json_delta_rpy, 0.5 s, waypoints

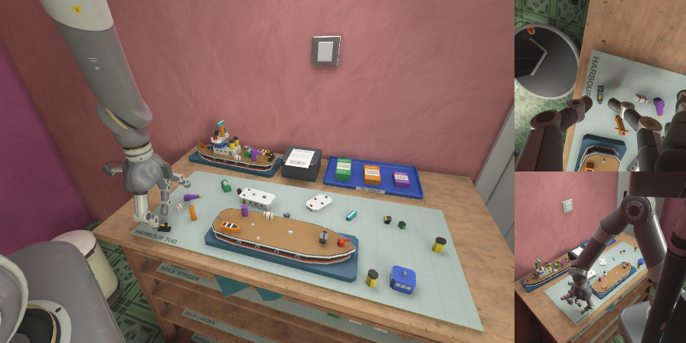R 337 297 65, 0 0 -100, 78 62 0, 26, tips 0 -26 176, 30 125 157, 0 24 178, -30 124 157. Base. Camera 191 -269 505, 56 64 -53, 73 -68 -5

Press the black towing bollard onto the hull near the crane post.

{"arm": {"position": {"x": 0.5, "y": 0.0, "z": -8.5}, "rotation": {"roll": -0.1, "pitch": -0.1, "yaw": 0.2}, "thumb": {"thumb_x": 0.0, "thumb_y": 0.5, "thumb_z": 0.0}, "index": {"index_x": 0.0, "index_y": -0.3, "index_z": -0.1}, "middle": {"middle_x": 0.0, "middle_y": -0.5, "middle_z": 0.0}, "ring": {"ring_x": 0.0, "ring_y": -0.3, "ring_z": 0.4}}}
